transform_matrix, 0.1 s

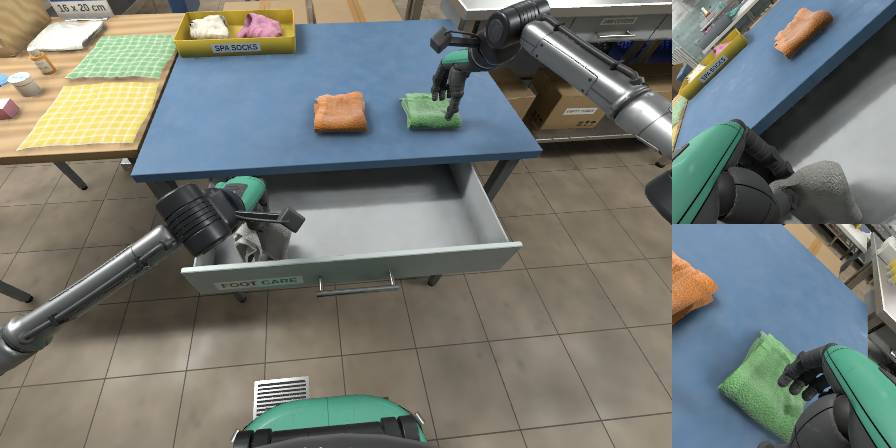R 705 -294 875, -2 0 -100, 100 5 -2, 57, tips 15 11 124, 21 83 125, 4 83 125, -13 83 121, -27 85 109. L 467 94 814, 12 -2 -99, -99 11 -13, 3, tips 15 -37 125, 21 -56 127, 2 -54 125, -12 -44 119, -27 -49 109. Base. Head -5 47. Camera 136 -13 1267, 57 -5 -82, -8 -100 1
right matrix: -0.047 0.999 -0.020 0.705 0.999 0.048 0.002 -0.294 0.003 -0.020 -1.000 0.875; gripper: 0.057; thumb: 0.015 0.011 0.124; index: 0.021 0.083 0.125; middle: 0.004 0.083 0.125; ring: -0.013 0.083 0.121; little: -0.027 0.085 0.109
left matrix: -0.113 -0.986 0.124 0.467 -0.994 0.111 -0.018 0.094 0.004 -0.126 -0.992 0.814; gripper: 0.003; thumb: 0.015 -0.037 0.125; index: 0.021 -0.056 0.127; middle: 0.002 -0.054 0.125; ring: -0.012 -0.044 0.119; little: -0.027 -0.049 0.109
base: 0.000 0.000 0.000
head: -0.080 0.820

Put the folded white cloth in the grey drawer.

right ring: -0.012 0.083 0.122
left matrix: -0.112 -0.990 0.091 0.469 -0.994 0.112 -0.015 0.093 0.004 -0.092 -0.996 0.801; gripper: 0.000; thumb: 0.020 -0.076 0.103; index: 0.019 -0.029 0.115; middle: 0.004 -0.042 0.119; little: -0.028 -0.049 0.109
